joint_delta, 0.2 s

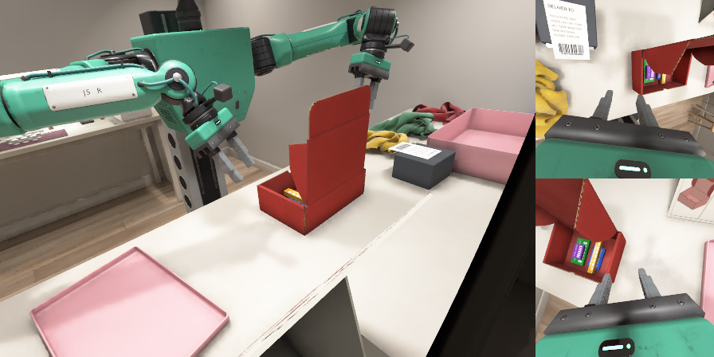R joints 91 61 -90 134 72 -65 52, 498 -176 939, 40 32 -86, 44 -89 -12, 50. L joints 108 63 -101 116 109 -72 39, 521 239 991, 7 -36 -93, -23 -91 34, 44. Torso joints 554. Base. Camera 940 -463 1184, -69 55 -46, 66 75 -9

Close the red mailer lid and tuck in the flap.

R471553520445612635212500 L455513527485505567338500 B500500500
